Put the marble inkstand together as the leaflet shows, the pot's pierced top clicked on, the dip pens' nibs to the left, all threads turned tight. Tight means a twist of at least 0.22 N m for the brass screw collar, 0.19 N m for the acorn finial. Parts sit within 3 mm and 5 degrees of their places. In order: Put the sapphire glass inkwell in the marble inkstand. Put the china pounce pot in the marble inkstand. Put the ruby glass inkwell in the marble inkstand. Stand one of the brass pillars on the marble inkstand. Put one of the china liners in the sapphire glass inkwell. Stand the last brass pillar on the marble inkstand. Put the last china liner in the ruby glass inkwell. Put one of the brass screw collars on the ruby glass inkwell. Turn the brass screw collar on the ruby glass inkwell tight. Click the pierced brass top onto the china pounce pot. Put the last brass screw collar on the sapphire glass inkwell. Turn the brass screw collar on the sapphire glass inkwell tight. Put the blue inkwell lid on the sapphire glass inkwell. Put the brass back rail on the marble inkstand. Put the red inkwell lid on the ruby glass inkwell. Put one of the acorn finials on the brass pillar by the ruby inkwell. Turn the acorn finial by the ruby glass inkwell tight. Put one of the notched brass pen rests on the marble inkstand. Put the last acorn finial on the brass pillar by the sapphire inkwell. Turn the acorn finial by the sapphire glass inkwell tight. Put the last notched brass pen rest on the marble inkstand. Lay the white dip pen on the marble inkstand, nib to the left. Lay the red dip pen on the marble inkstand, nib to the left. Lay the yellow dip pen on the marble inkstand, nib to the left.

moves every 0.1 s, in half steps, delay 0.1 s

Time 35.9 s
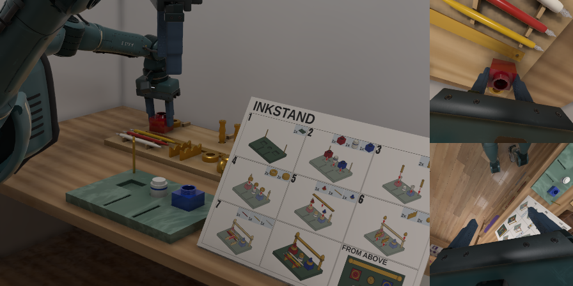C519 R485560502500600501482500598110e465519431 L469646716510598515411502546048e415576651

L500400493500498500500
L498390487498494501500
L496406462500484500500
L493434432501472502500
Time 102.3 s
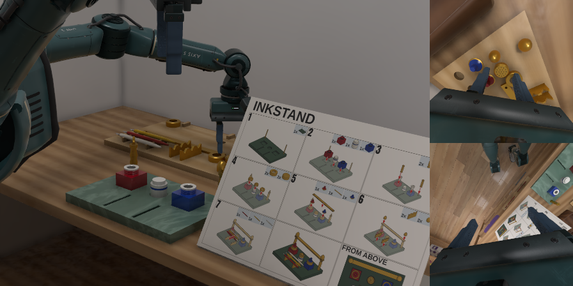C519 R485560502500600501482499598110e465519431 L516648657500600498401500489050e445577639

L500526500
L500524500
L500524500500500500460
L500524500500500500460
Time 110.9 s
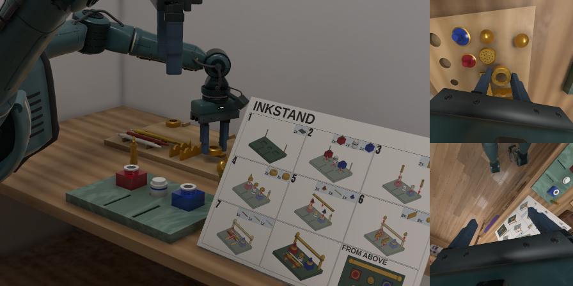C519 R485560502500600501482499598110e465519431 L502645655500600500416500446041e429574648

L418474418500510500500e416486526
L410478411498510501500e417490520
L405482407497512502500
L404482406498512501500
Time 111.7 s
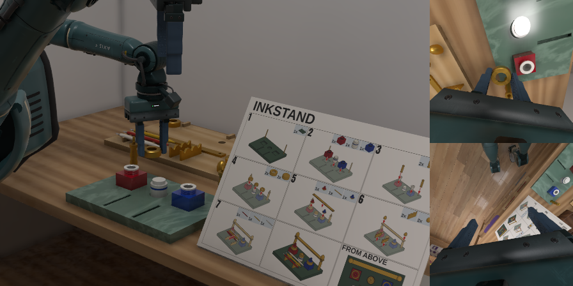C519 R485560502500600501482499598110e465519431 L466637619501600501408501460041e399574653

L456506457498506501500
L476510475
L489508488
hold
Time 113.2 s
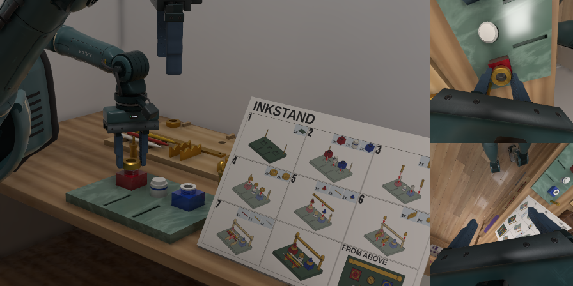C519 R485560502500600501482499598110e465519431 L459641613500600500407500464041e397575653

L500508500
hold
hold
L500502500500520500500
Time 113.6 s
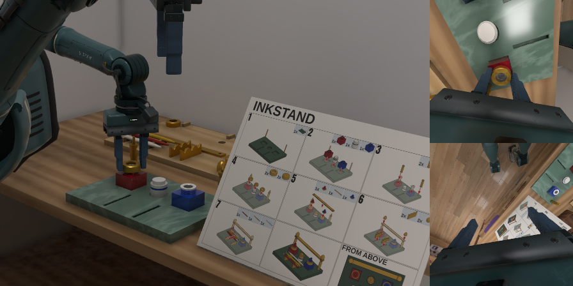C519 R485560502500600501482499598110e465519431 L459642613500600500407500464041e397575653

L500500500501558502500
L500500500501588502500
L500502500500600500500
L500502500500600500500
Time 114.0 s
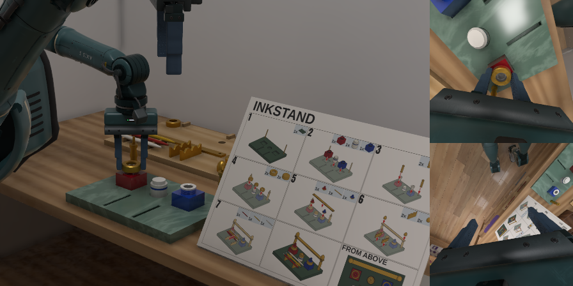C519 R485560502500600501482499598110e465519431 L459642613500600501400500507041e397575653

L501502502500598500500
L503502501501600502500
L503500501500600500500
L503502501500600500500
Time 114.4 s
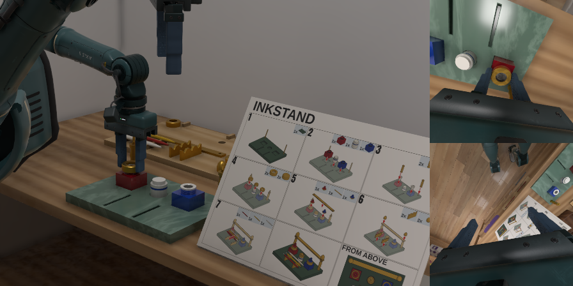C519 R485560502500600501482499598110e465519431 L459642613499600501429499570041e397575653

L501502502500600500500
L503500501500600500500
L502500499500598500500
L502502499500600500500
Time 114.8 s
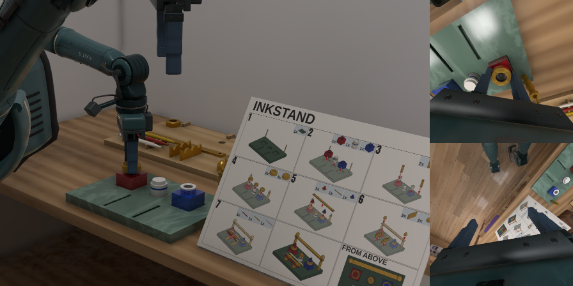C519 R485560502500600501482499598110e465519431 L459642613499600500492500600041e397575653

L502502499499586498510
L502502499499548498500
L502500499
L502498499502502499500
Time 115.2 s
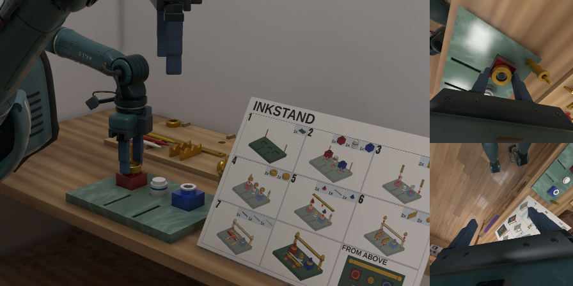C519 R485560502500600501482499598110e465519431 L459643613500600500539500592051e397575653

hold
L500500500500500500500
hold
hold
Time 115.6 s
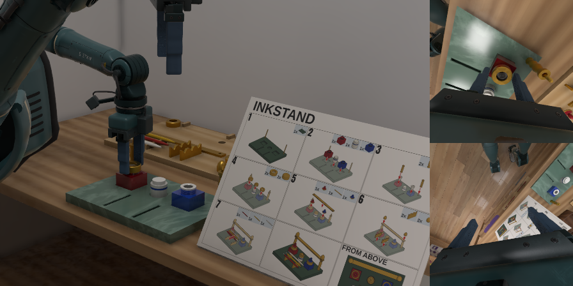C519 R485560502500600501482499598110e465519431 L459642613500600501540499592051e397575653

L500500500498456501500
L500500500498412501500
L500500500498392501500
L499500498500390500500
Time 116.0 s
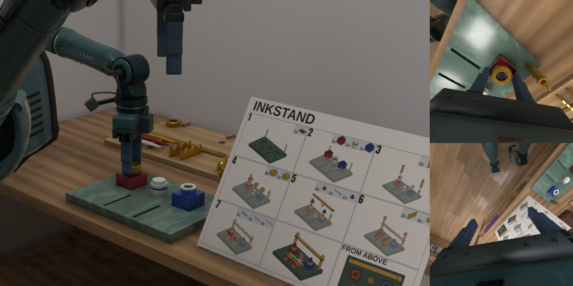C519 R485560502500600501482499598110e465519431 L460642613500600500501500600051e397576653

L500500500500390500500
L500500500500390500500
L500500500500390500500
L500500500500390500500
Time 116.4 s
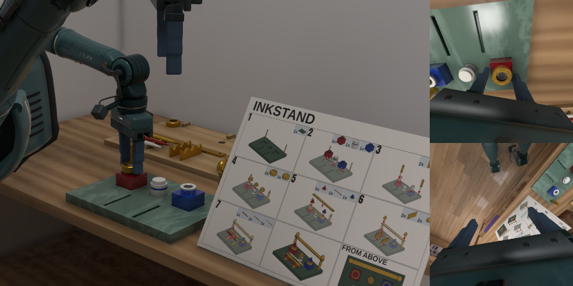C519 R485560502500600501482499598110e465519431 L459642613500600500430500571051e397576653

L500500500500390500500
L500500500500390500500
L500500500500392500500
L500502500500390500500
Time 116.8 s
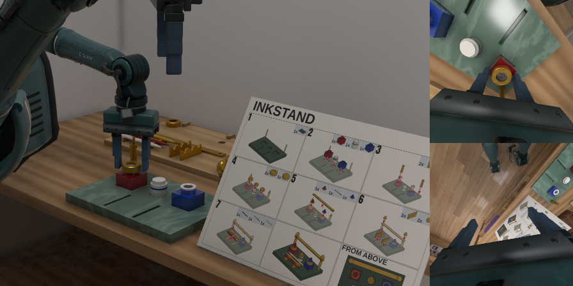C519 R485560502500600501482499598110e465519431 L459642613500600500400500501051e397576653

L500500500500390500500
L500500500500388500500
L500500500500390500500
L500500500500390500500
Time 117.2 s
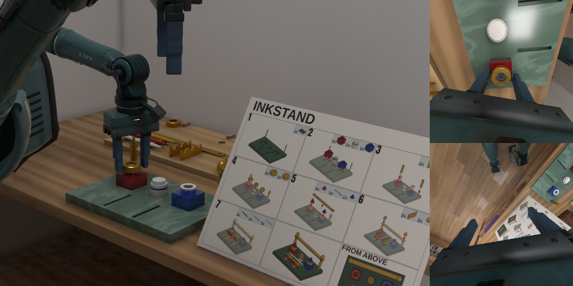C519 R485560502500600501482499598110e465519431 L459643613500600500429500430051e396576653

L500500500500390500500
L500500500500390500500
L500500500500390500500
L500500500500388500500
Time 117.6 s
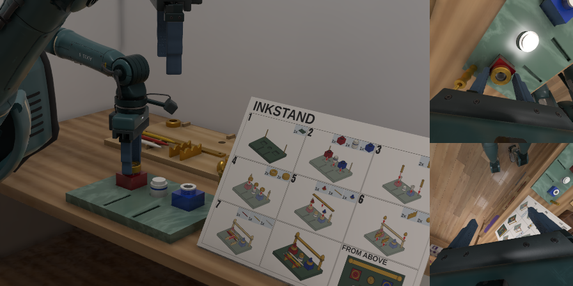C519 R485560502500600501482499598110e465519431 L460642613500600500500500400051e396576653

L500500500500390500500
L500500500500390500500
L500500500501390502500
L500500500501398502488
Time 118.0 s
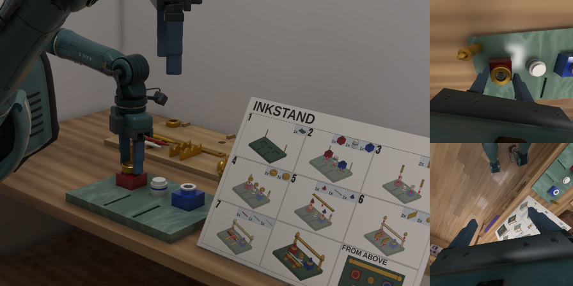C519 R485560502500600501482499598110e465519431 L459643613500600500571500430051e396577653

L500500500500432500500
hold
hold
hold
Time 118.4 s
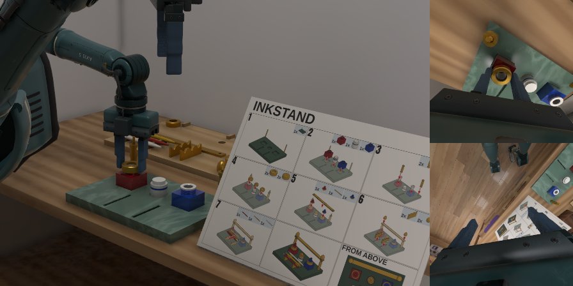C519 R485560502500600501482499598110e465519431 L459643613500600500593500463042e396577653

L500500500500500500497
L500500500500500500497
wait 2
L500500500500544500500
L500500500500588500500
L500500500500610500500
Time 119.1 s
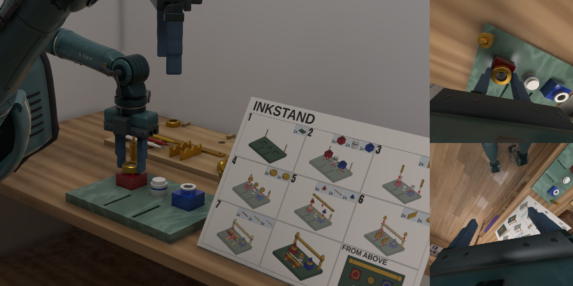C519 R485560502500600501482499598110e465519431 L459643613500600500578500437042e396577653

L502500499500610500500
L502500499500612500500
L502500499500612500500
L500500500500610500500
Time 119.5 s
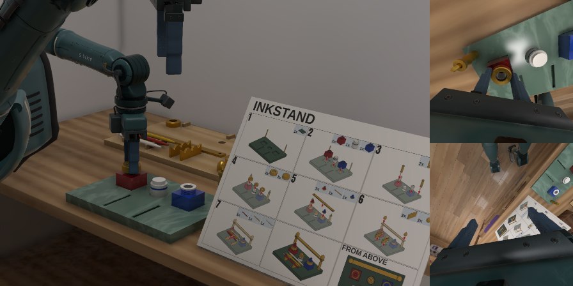C519 R485560502500600501482499598110e465519431 L459643613500600500510500401042e397577653

L500500500499610498500
L502500499499610498500
L502500499500612500500
L502500499500610500500
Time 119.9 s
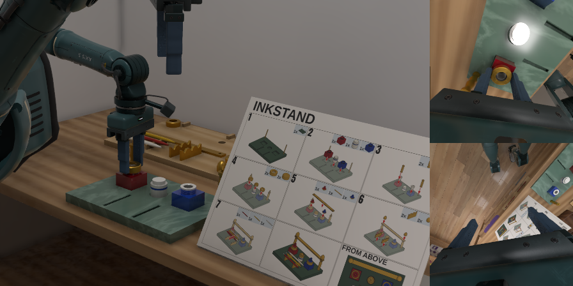C519 R485560502500600501482499598110e465519431 L459643613500600500436500423042e396577653

L500500500500608500500
L500500500499610498500
L500500500500612500500
L502500499500612500500
